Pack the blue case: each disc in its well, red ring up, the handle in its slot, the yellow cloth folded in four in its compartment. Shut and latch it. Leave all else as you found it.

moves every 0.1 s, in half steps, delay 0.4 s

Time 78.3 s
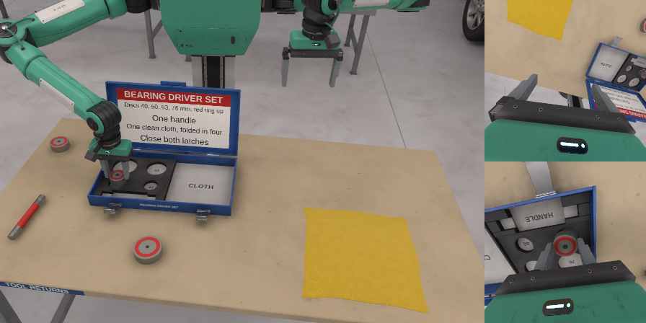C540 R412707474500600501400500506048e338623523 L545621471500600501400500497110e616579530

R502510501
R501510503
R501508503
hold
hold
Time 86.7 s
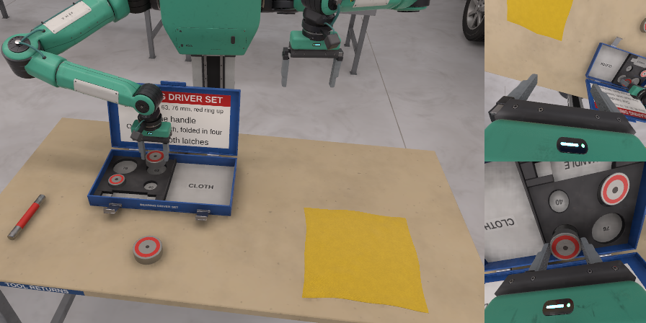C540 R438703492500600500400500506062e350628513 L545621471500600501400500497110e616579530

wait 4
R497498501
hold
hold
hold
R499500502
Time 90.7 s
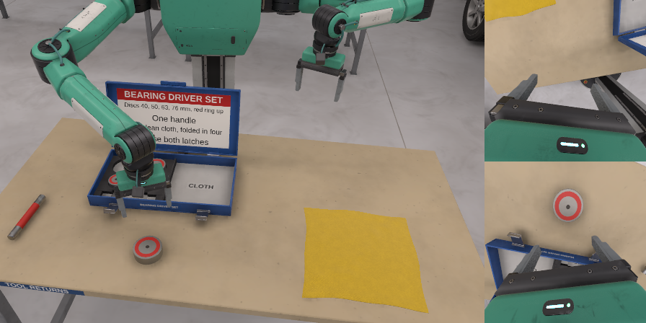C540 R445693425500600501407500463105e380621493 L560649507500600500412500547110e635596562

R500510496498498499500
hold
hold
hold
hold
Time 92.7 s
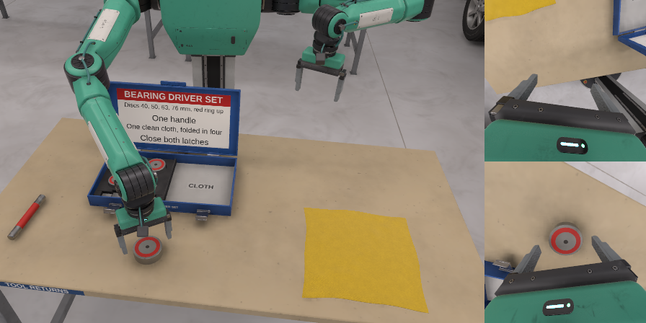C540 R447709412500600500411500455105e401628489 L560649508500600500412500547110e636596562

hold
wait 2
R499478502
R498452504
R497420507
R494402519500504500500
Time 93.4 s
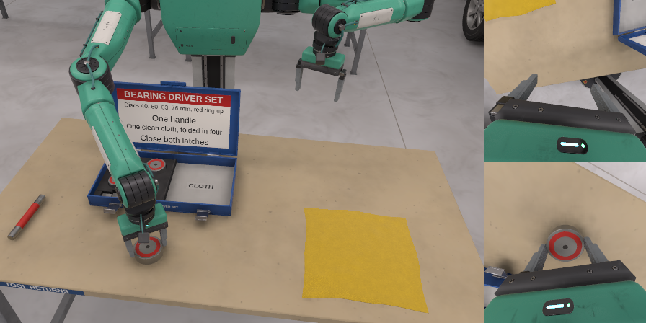C540 R447713412500600500411500455075e403631490 L560649508500600500412500547110e636596562

R480414546500510500500
R466442579500514500500
R457470599500516500500
R454488607502518501500
R454498611502520501500
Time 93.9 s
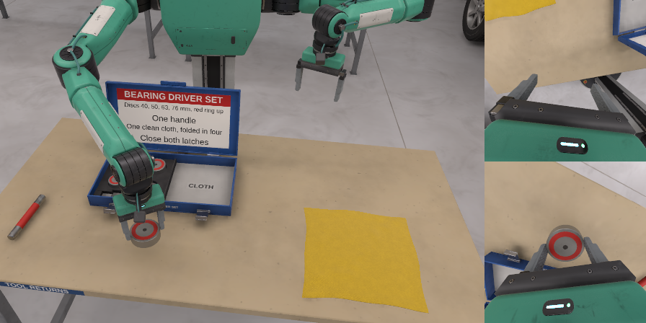C540 R446698413500600500410500456075e395623489 L560649508500600500412500547110e636596562

R454500611503520499500
R454500611503520499500e416492553
R453498608502520501500
R453498608502520501500
R455498609500520500500
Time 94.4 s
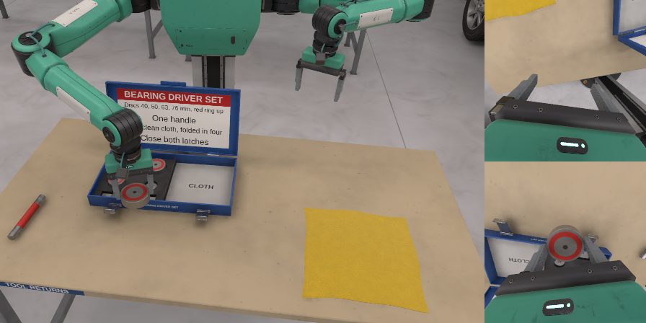C540 R434690441500600499404499472075e366619499 L560649508500600500412500547110e636596562

R455498609500520500500
R456500607502520501500
R456510603502518501500
R460524592502516501500e454496561
R474546561500512500500
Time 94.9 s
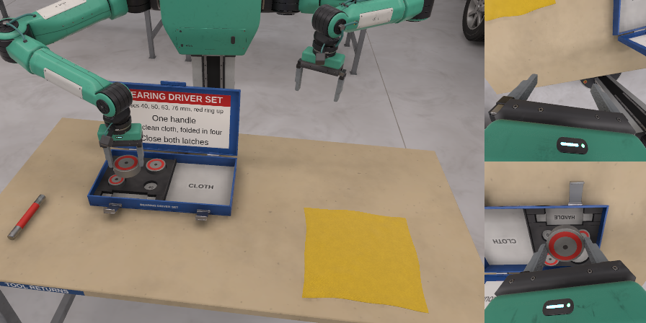C540 R422689471500600499400500491075e344618515 L560649508500600500412500547110e636596562

R489562530500506500500
R497560512
R499542502
R499524502
R499510502
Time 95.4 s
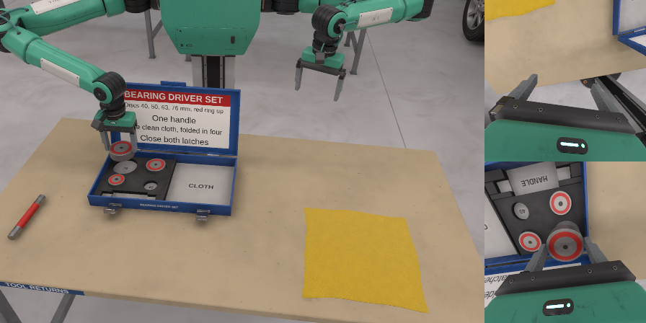C540 R413697493500600499400500505075e331618531 L559649508500600500412500547110e635596562

hold
hold
hold
R499500502
R499504502
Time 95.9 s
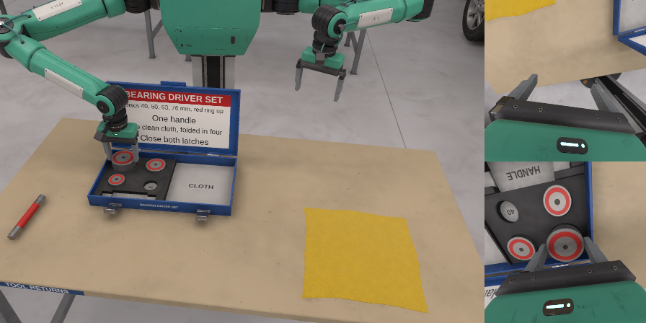C540 R412706493500600500400500505075e332622532 L559649508500600500412500547110e635596562

R498508504
R500510504
R501508503
R499508502
R499508502
R500508500
R500506500
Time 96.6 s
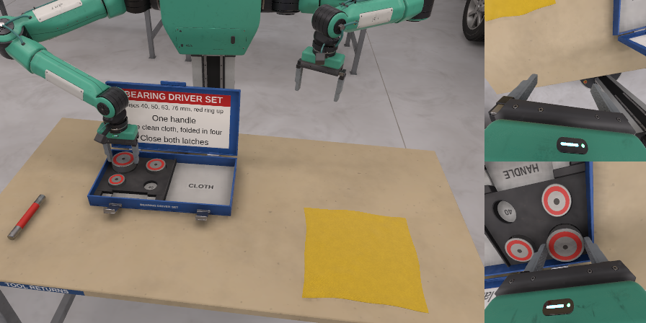C540 R412708494500600500400500505075e333623532 L560649508500600500412500547110e635596562

R499508502
R501506503
R501502503
R499498502
hold
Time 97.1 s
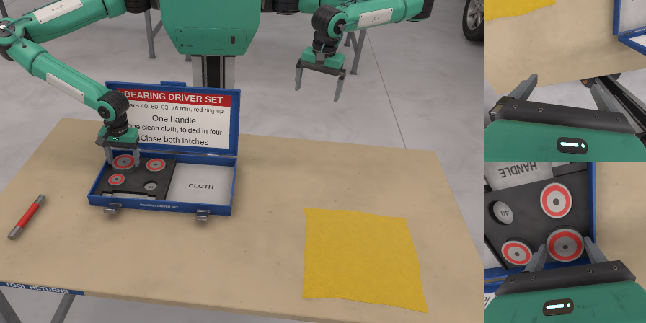C540 R412710493500600500400500505075e333624531 L560649508500600500412500547110e635596562

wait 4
R501500503500500500510
R501500503500500500508
hold
hold
R499488502
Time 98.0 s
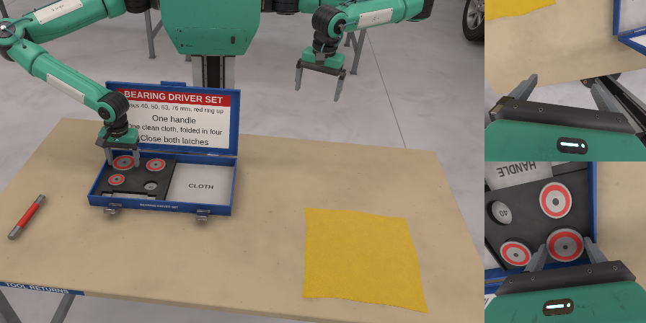C540 R412711493500600500400500505074e333625531 L560649508500600500412500547110e635596562

R499466502
R495438502500502500500
R486412503500504500500
R461412505500508500500
R426432510500516500500
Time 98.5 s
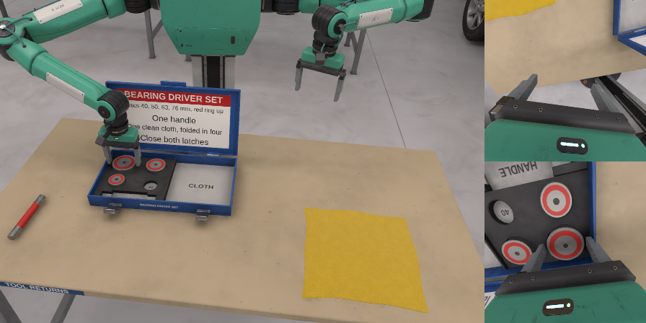C540 R412709494500600500400500505082e333624531 L560649508500600500412500547110e635596562

R400454514500520500500
R388468513500522500500
R388476513501524498500
R390478512501524498500
R409482509502520501500
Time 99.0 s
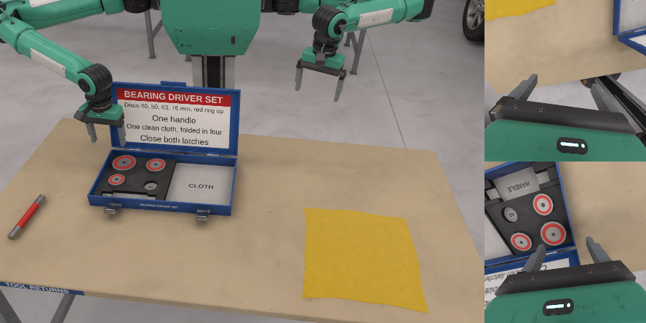C540 R400689494500600499401500515082e325615541 L560649508500600500412500547110e635596562

R439486506501514503500
R463492504499508502500
R481496503
R492498503500502500500
hold
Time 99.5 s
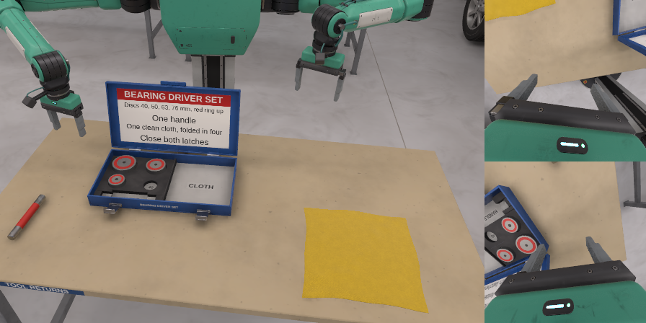C540 R372682497500600500406500534082e316607567 L559649508500600500411500547110e635596562

hold
hold
B497501499
B488504495
B475509489
B462513484
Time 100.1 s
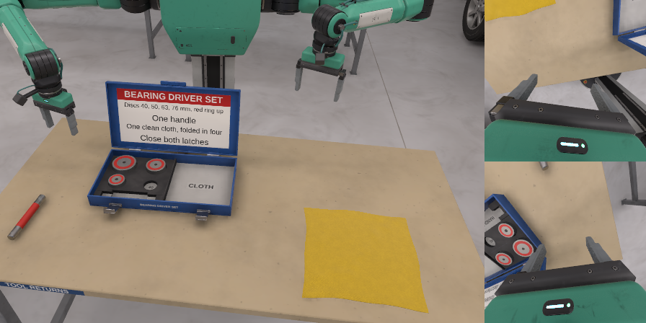C540 R368681497500600500407500537082e316605571 L559649508500600500412500547110e635596562

B453516480
B446518477
B444520475
B445520475
B449518477
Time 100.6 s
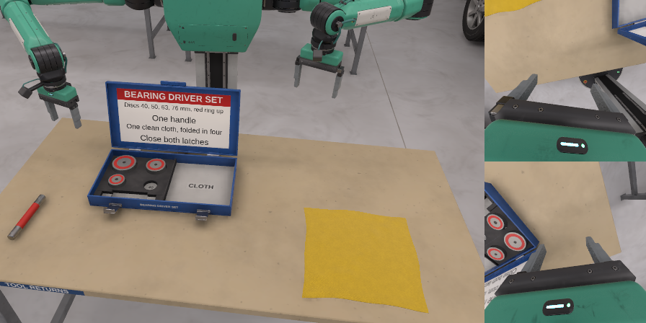C540 R368682510500600500408500540082e318605586 L559649515500600500413500549110e637596567

B456515481
B465512485
B477508489
B490503495
hold
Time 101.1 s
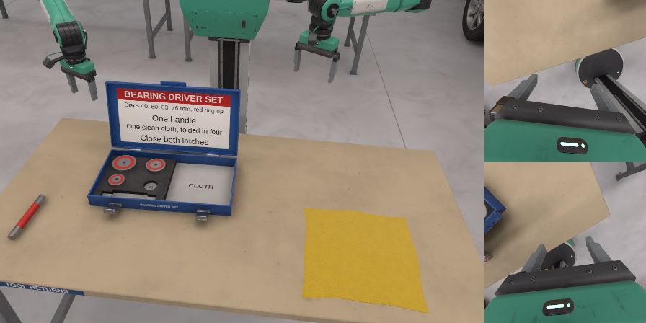C540 R370681548500600500412500548082e327605631 L561649536500600500417500556110e643596582

hold
hold
hold
R517500507502488501500
R534504508504474502500
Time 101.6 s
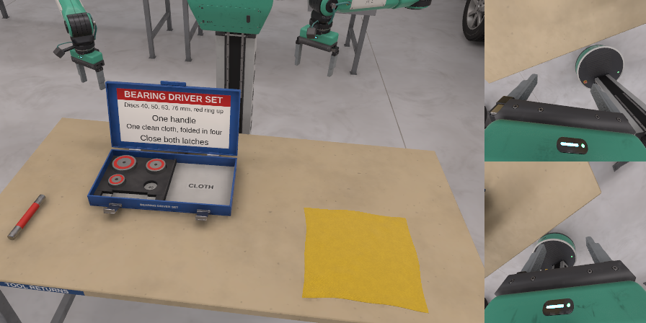C540 R372681566500600500414500551082e331605646 L562648547500600500420500560110e645596588

R553506510508458501500
R566508513510446502497
R576508515512438503500
R578508516512436503500
R578508516512436503500
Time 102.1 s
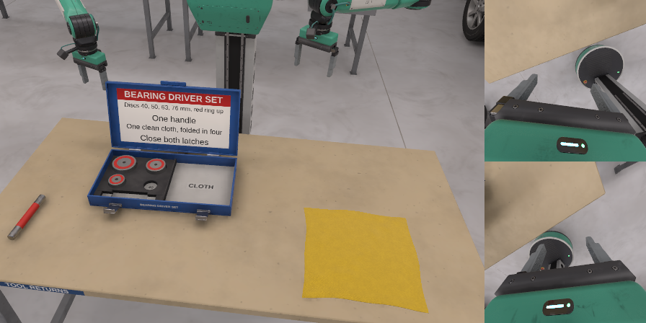C540 R375682566499600501410499543082e331606644 L562649546500600500420500560110e645596588

R579508514512436503500e519522417
R578508512512436503500e523520412
R575508504511436505497
R572508499511436505500
R570508493510436507500
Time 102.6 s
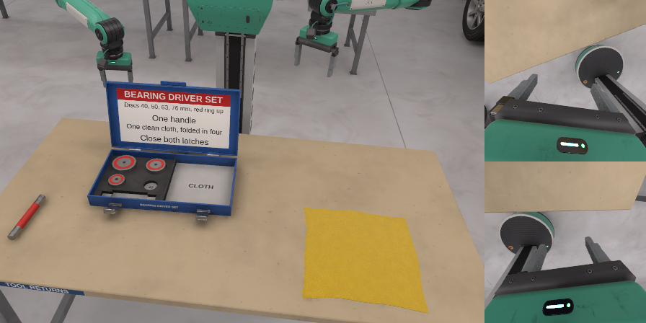C540 R395684570493599510401494486079e333612627 L562649546500600500420500560110e645596588

R567508485508436508500
R566508478506436507500
R563508470505436509500e564506408
R561506465505436509500
R558506457504436511497
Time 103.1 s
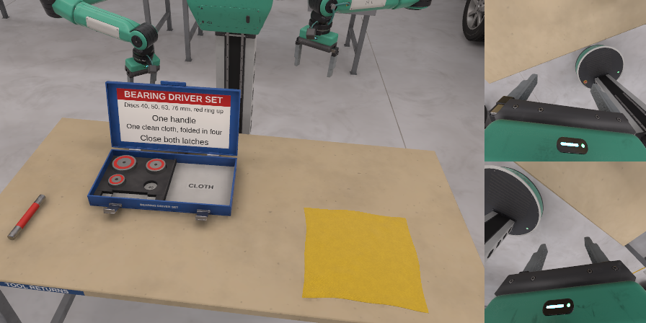C540 R416686570480597513429494430076e342619601 L562649546500600500420500560110e645596588

R555508452502436512500
R554508445500436511500
R555506439498436510500
R553508433498436510500
R551508433497436512497
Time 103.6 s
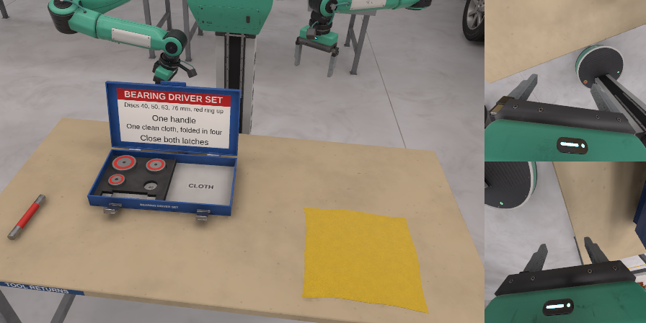C540 R433688561467594501483495402073e361622576 L562649546500600500420500560110e645596588

R553508433497436512500
R555508432498434510500
R552516435498438510500
R547524442498444510500
R528530464499466506500
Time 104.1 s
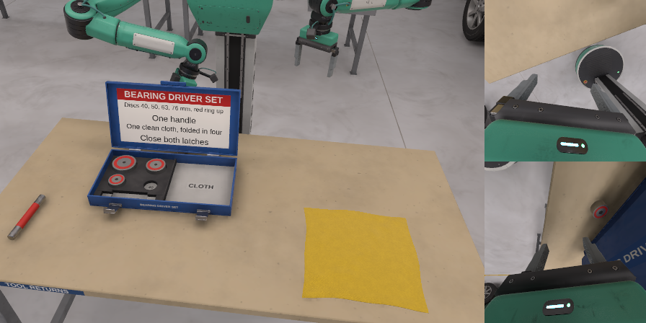C540 R448691544463590477544495410070e378619561 L562649546500600500420500560110e645596588

R509532489499488502500
R499526502
R499514502
hold
hold
